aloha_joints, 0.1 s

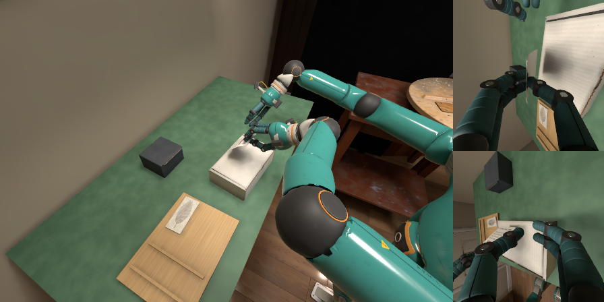R joints 93 56 -38 68 -84 73 -60, 705 -162 145, 33 60 -73, 8 -79 -61, 14, tips 0 -16 145, 12 15 147, -12 15 147. L joints 133 35 -92 97 -128 81 -79, 632 -44 177, 82 2 -56, -56 -2 -83, 0, tips 0 4 145, 12 -9 146, -12 -8 147. Torso joints 384. Base. Camera 421 409 641, 38 -57 -73, -81 -58 2
[2.326, 0.618, -1.609, 1.701, -2.243, 1.407, -1.377, 0.00, 0.000, 0.004, 0.145, 0.012, -0.009, 0.146, -0.012, -0.008, 0.147, 1.630, 0.974, -0.659, 1.179, -1.469, 1.277, -1.054, 0.11, 0.000, -0.016, 0.145, 0.012, 0.015, 0.147, -0.012, 0.015, 0.147, 0.384, 0.000, 0.000, 0.000]

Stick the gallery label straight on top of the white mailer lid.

[2.326, 0.619, -1.610, 1.701, -2.243, 1.406, -1.378, 0.00, 0.000, -0.006, 0.139, 0.012, 0.001, 0.142, -0.012, 0.002, 0.142, 1.630, 0.974, -0.659, 1.179, -1.469, 1.277, -1.054, 0.11, 0.000, -0.015, 0.145, 0.012, 0.014, 0.146, -0.012, 0.015, 0.147, 0.384, 0.000, 0.000, 0.000]
